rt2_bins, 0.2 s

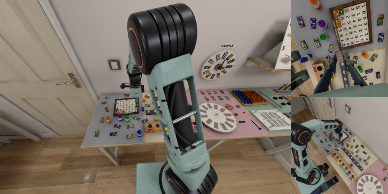R 461 163 961, 0 -2 -100, 100 9 0, 23. Base. Head -3 45. Camera 1 131 1500, 71 -4 -71, -5 -100 0

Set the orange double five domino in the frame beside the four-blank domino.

0 138 165 110 128 127 126 217 128 128 128 128 128
